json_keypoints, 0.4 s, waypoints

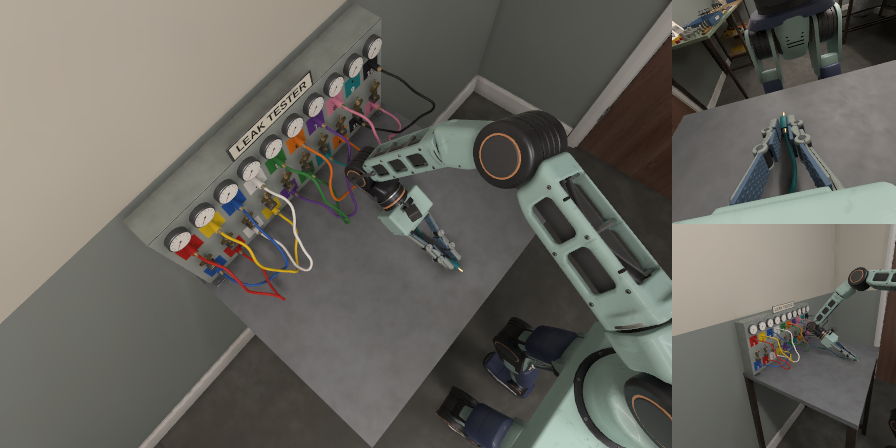R 370 -86 22, -83 -1 -55, -1 100 0, 14. Base. Camera 319 224 938, 30 -21 -93, -75 -65 -10
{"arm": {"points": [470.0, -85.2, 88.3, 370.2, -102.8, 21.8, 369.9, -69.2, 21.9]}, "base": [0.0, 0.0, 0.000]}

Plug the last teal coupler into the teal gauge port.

{"arm": {"points": [487.7, -88.0, 186.5, 390.2, -139.2, 137.7, 382.4, -120.3, 137.7]}}
